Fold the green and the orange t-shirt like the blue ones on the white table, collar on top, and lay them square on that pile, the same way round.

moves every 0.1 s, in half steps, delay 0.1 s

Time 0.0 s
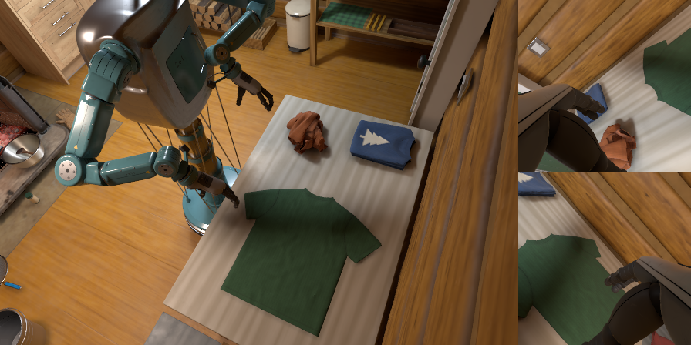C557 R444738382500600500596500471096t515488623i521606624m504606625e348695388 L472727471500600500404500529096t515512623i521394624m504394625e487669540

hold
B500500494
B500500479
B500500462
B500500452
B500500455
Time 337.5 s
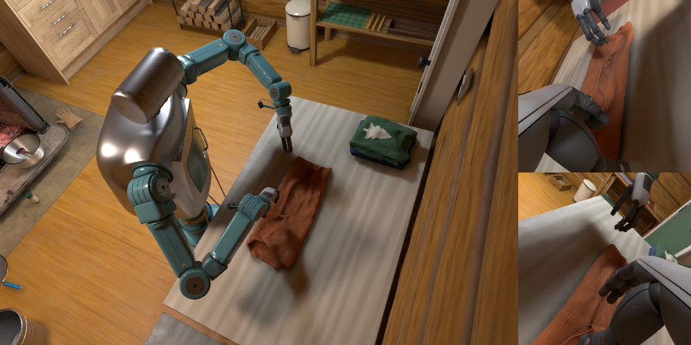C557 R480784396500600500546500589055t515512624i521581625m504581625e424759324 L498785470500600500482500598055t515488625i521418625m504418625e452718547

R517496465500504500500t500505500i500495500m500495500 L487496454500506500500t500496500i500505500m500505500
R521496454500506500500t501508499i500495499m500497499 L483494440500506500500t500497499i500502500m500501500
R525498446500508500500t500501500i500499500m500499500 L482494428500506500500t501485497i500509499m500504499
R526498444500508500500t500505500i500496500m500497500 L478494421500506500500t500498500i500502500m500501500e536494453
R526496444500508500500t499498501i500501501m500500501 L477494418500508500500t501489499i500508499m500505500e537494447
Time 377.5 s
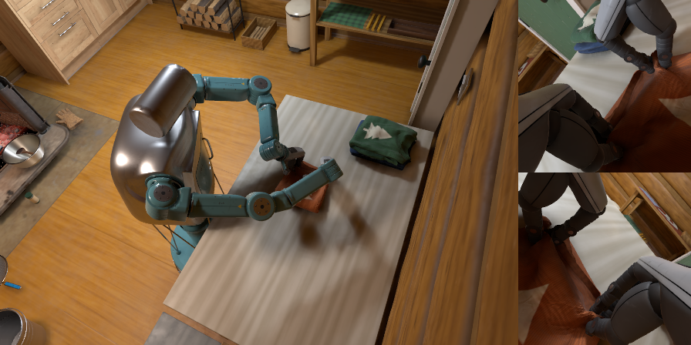C557 R536803438500600500514500599004t515528624i521546624m505547625e474749379 L508803452500600500422500438002t515469624i522452625m504453625e475744507

R500508498
hold
R499508498i496478487 L500506500
hold
L502506499
R500506500
Ri496477487
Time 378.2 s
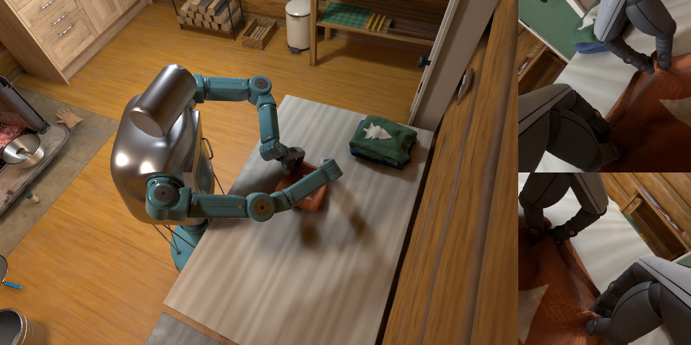C557 R536802438500600500514500599004t515528625i521547624m505547625e474749378 L508803452500600500422500438002t515469624i521452625m504453625e475744507

R498508500
hold
hold
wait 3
R499498498 L500498498
R499488496 L501488496
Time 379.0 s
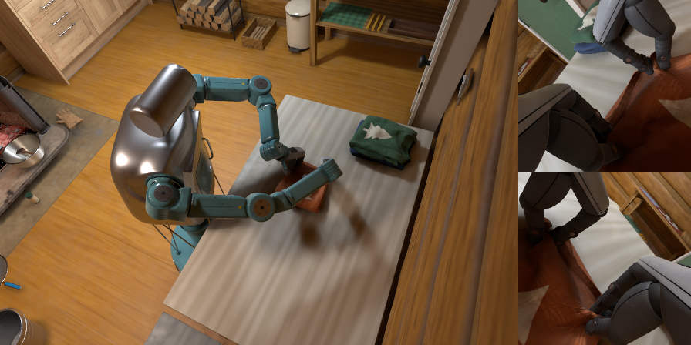C557 R535802438500600500514500599004t515528625i521547624m505547625e474749378 L508803452500600500422500438002t515469624i522452625m504453625e475744507

R498478493m501487492 L501476494
R498468493 L500466492e508470494
R498464493t505540482 L498462491e512456493
R497462495 L498462493e512452493
R497464495 L499464494e510452494
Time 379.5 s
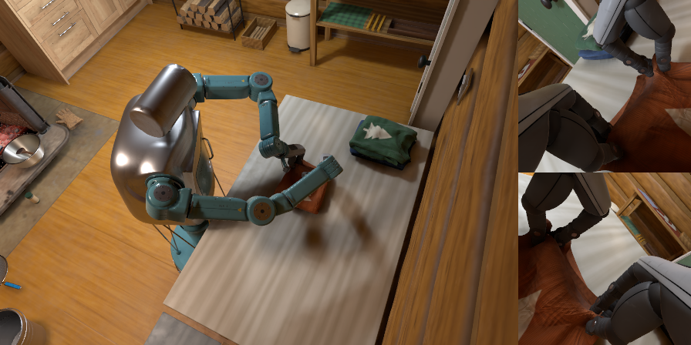C557 R535795437500600500514500599003t515529625i521547624m504547625e475748374 L508795450500600500422500438001t515469624i522452625m504453626e477739506

R498464493 L499464494500500502500e508452492
R497470495 L497470495e506460493
R499478496 L499476496e503470495
R499488498 L500486498e501484496
hold
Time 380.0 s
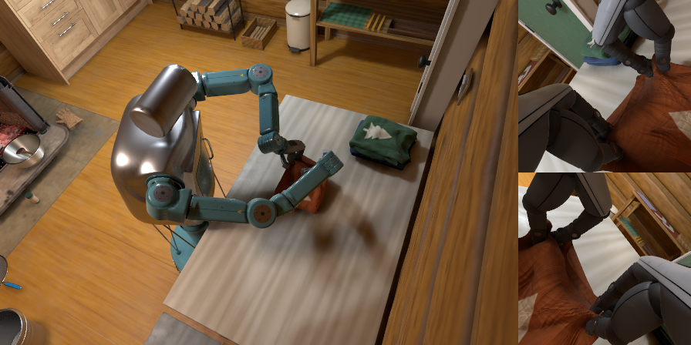C557 R534788436500600500514500599003t515529625i521547624m504547625e476745371 L508787449500600500422500438001t515469624i522452625m504453626e478728504

hold
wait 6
R500498500 L500498498
R499490498498502500500 L497490495
R496480493 L496480491500502500500
R495468486500504500500 L493468486e502470490
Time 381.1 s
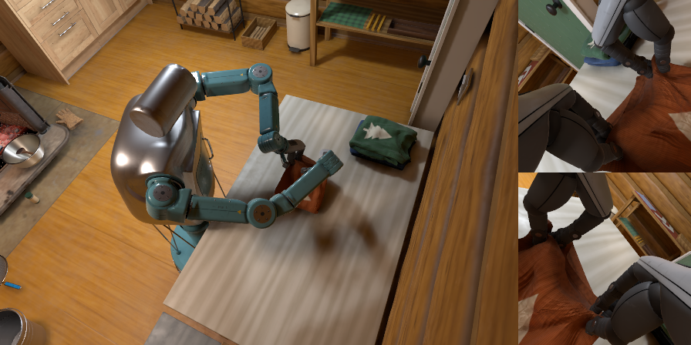C557 R534787435500600500515500599003t515529625i521547624m504547625e476745370 L508786448499600500422500438001t515469624i522452625m504453626e479727504

R494458482 L494458484500504500500e502450484
R493450480500504500500 L494452484500506498500e499438485
R493446480500506500500 L494448484e497440487
R494446482500506500500 L495446486500504500500e496452491
R496448483500506500500 L498448489500506502500e496464499
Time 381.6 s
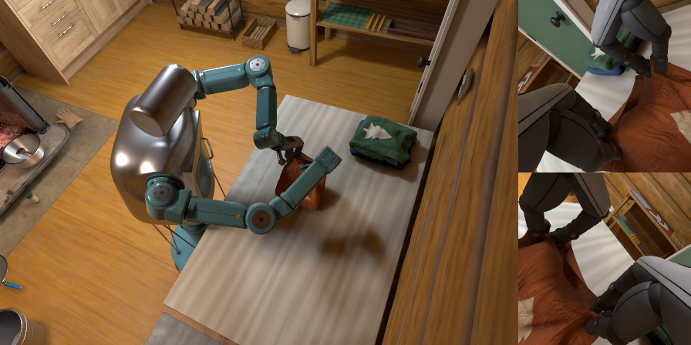C557 R532777432500600499518501598003t515529625i521547624m504547625e476742364 L506777445500600500420500440001t516469624i522452625m504453626e479715501

R495450486500508500500 L501450494500508500500e493458502
R498450489500512500500 L502450499500512498500e490452508
R498450491502516500500 L506448501500516498500e488456514
R500452492502518499500 L507452504502518500500e490468516
R502454490502518499500 L513454505502518500500e489470518
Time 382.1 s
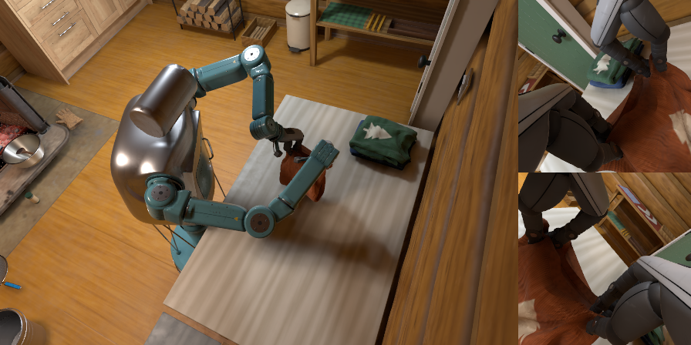C557 R531762428500600500528500596003t515529625i521547624m504547625e477736359 L506762443501600500414501448001t516469624i522452625m504453626e476704502

R502454490502518499500 L515454508500518498500
R502454492500520498500 L516454510500520498500
R504456493500520498500 L518454511502520499500
R505458495502520499500 L520458511502520499500
R505460495502520499500 L522460510500520498500
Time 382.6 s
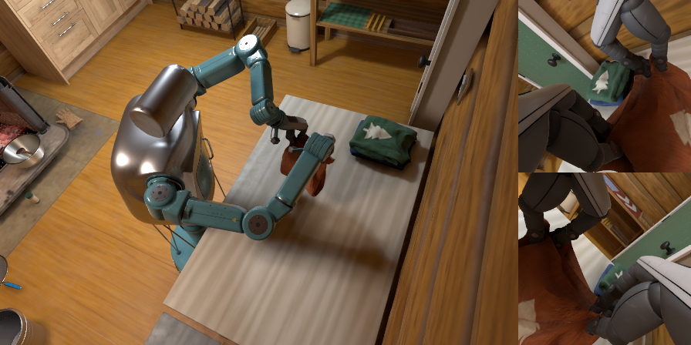C557 R532750425502600501544498590003t514529624i521547624m504547625e477731356 L510750445502600502407503464001t516468624i521452625m504453626e474697508

R507460498500522498500 L524462512501522496500
R510462500500522498500 L527462515503522497500
R512464503503524497500 L531464516503524497500
R514466503503524497500 L535464517501524496500
R517466504501524496500t506539483 L539466518501524496500
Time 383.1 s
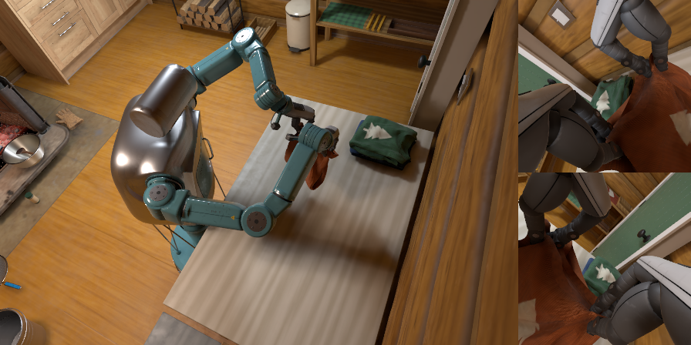C557 R534740425504600502561496579003t513530624i521547624m504548626e477726356 L517740449505600503402505483001t516468624i521452625m504453626e471695514

R519466507501524496500 L540466520501524496500
R519470507501526494500 L542470521501524496500
R517474508503526495500e503476513 L541472518503526497500
R517476508503524497500e501474513 L541476516503524497500
R517478506501522496500 L540478514501524496500
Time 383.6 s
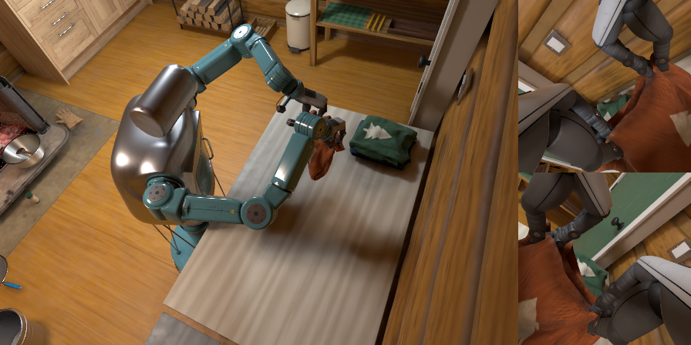C557 R539731427509600503577492563003t513530624i521547624m504548626e478720360 L528731454509600503401508506001t516468624i521452625m504453626e469695520

R519480507501522496500 L538482513501524496500
R517482508501522496500 L538482513501522494500
R517482506499522494500 L538482511499522494500
R517484506499522494500 L538484511499522496500
R519486509501522496500 L540486512501520496500
